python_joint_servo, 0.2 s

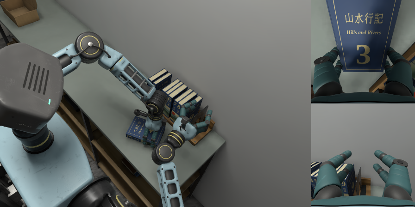R joints 19 41 -44 128 140 52 -16, 553 -133 1051, 99 12 10, 12 -99 -1, 50, tips 19 -33 131, 19 33 131, -19 33 131, -19 -33 131. L joints 105 4 -128 85 -69 55 95, 458 0 831, 0 0 -100, 90 43 0, 99, tips 19 58 132, 19 -58 132, -19 -58 132, -19 58 132. Torso joints 675. Base. Camera 34 -370 1748, 47 41 -78, 72 -69 7
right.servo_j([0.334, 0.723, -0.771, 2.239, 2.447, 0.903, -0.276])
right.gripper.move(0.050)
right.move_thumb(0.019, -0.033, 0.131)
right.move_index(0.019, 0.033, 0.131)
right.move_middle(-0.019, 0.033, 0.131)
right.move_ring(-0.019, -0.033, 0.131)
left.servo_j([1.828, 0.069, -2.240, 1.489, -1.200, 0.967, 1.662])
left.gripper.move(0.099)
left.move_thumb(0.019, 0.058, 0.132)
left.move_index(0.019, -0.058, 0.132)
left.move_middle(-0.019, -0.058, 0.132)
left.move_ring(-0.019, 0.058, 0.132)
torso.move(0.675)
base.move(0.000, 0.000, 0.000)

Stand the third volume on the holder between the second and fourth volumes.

right.servo_j([0.333, 0.723, -0.771, 2.241, 2.446, 0.904, -0.276])
right.gripper.move(0.051)
right.move_thumb(0.019, -0.034, 0.131)
right.move_index(0.019, 0.034, 0.131)
right.move_middle(-0.019, 0.034, 0.131)
right.move_ring(-0.019, -0.034, 0.131)
left.servo_j([1.943, 0.125, -2.167, 1.541, -1.131, 1.074, 1.635])
left.gripper.move(0.085)
left.move_thumb(0.019, 0.022, 0.133)
left.move_index(0.019, -0.003, 0.128)
left.move_middle(-0.019, -0.004, 0.129)
left.move_ring(-0.019, 0.003, 0.128)
